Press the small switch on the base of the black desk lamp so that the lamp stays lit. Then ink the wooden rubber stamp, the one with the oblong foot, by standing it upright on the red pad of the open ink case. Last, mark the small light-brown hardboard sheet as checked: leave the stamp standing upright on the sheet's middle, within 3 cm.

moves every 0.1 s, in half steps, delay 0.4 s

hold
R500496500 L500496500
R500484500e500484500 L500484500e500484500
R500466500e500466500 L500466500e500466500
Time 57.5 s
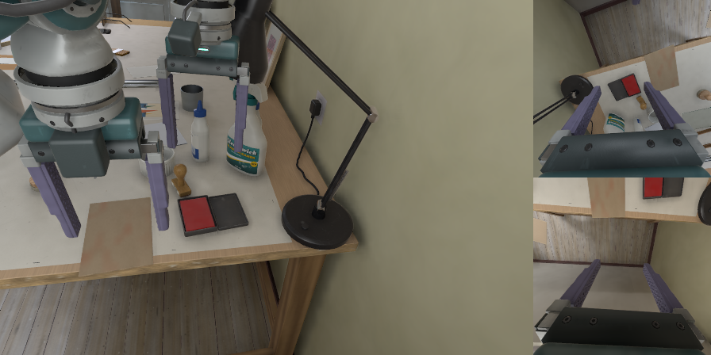C537 R467571312501600507598497519080e436517261 L485566348502600496400502496080e474521403

R502452501e500454500 L500452500e500454500
R500500500e500496500 L500500500e499494502
Re500520500 Le500520500
hold
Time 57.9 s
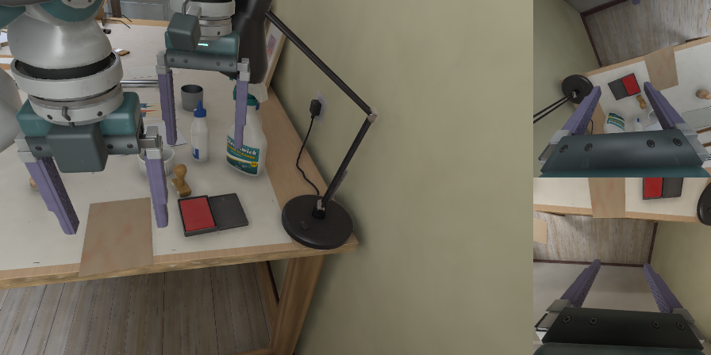C537 R467569312501600507598498519080e436516261 L485563348502600496400502496080e474520403

hold
hold
hold
R500498500 L500502500
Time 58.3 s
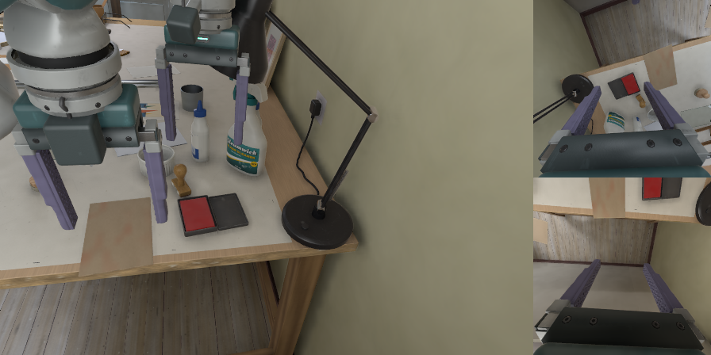C537 R467568312501600507598498519080e436513261 L484562348502600496400501496080e474517403

R500492500e500492500 Le499496502
R500484500e500482500 Le498490504
R500476500e500476500 Le495484504
R500470500e500470500 L500502500e496482503
R500466500e500464500 Le495478504
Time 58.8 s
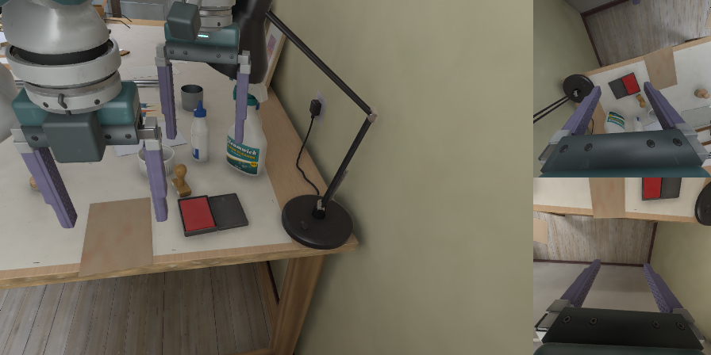C537 R467567312501600507598498519080e436513261 L485562348502600496400502496080e474517403

R500464500e500462500 Le495476504
R500458500e500458500 Le495474504
R500458500e500458500 Le495474504
R500458500e500458500 Le495474504
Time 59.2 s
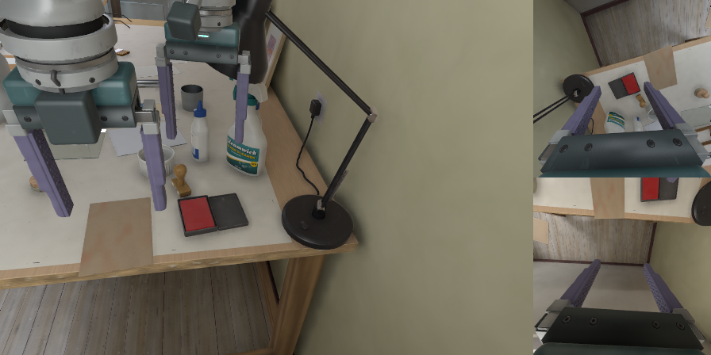C537 R467563312501600507598497519080e436509261 L485562348502600496400502496080e473515403

R500462500e500460500 L500498500e496474503
R500464500e500464500 Le496478503
R500470500e500470500 Le497482501
R500476500e500476500 Le497486501
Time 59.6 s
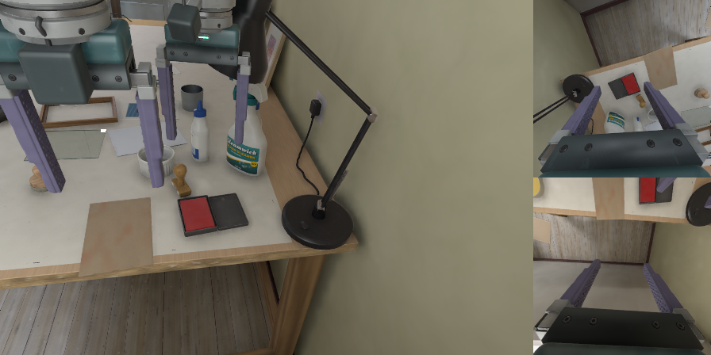C537 R467554312501600507598498519080e436500261 L485562348502600496400502496080e473510404

R500484500
Re500492500 Le498494499
hold
hold
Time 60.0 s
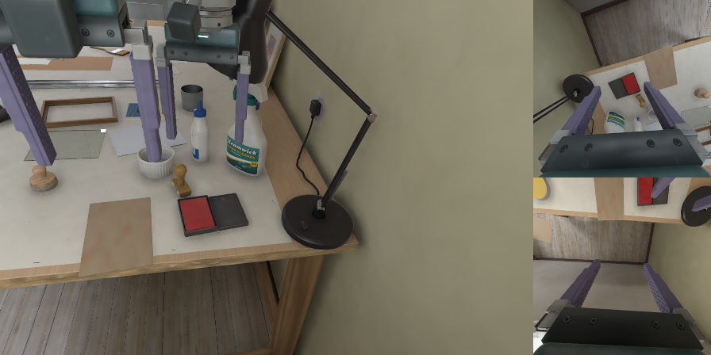C537 R467547312501600507598497519080e436493261 L485562348502600496400502496080e472505404

hold
hold
L486502493496502503460
L465506485493502505460
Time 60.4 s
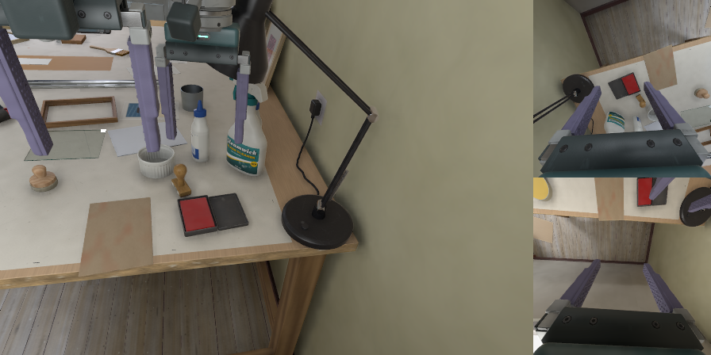C537 R467545312501600507598497519080e436491261 L485562348502600496400502496080e471504404

L441514474487504509460
L421522466482508513460
L407534466478510516460
L404542469474510516460
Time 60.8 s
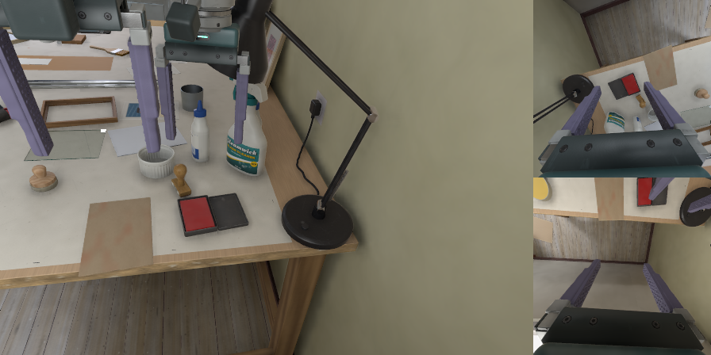C537 R467545312501600507598497519080e436491261 L484562347501600495400501497080e471504404

L421542478468506506460
L444536483463502497460
L459534488461500493466
L463534493460500491500
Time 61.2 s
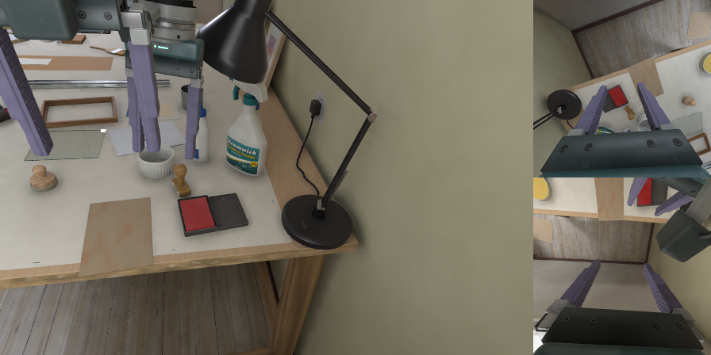C537 R467545312501600507598498519080e436491261 L469567341493598484400493502051e469507406

L468538497460500491500
L473540500460498491500
L480538503460498491500
L486534506460500491500
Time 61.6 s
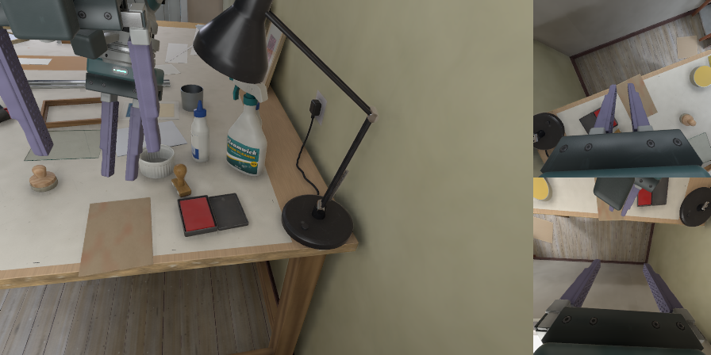C537 R467545312501600507598498519080e436491261 L456575337492592461400494506015e461510415

L495528506460502491500
L502522505463502490500
L511522510470494493500
L524524515479482496500
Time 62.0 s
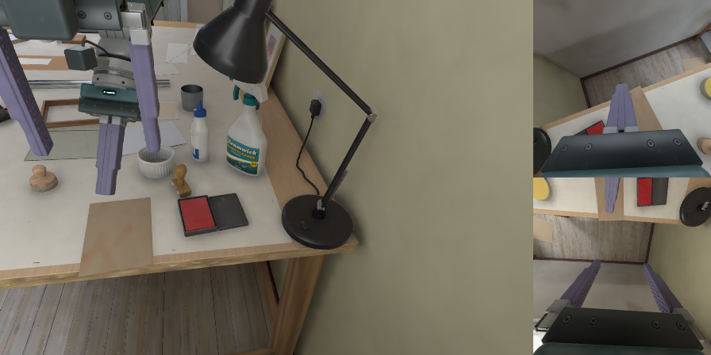C537 R467545312501600507598498519080e436491261 L451583337498578437400502506000e452509423

L536524518489472499500
L545524523496464503500
L556522526502460505500e458522503
L562520527502458505500e463520501
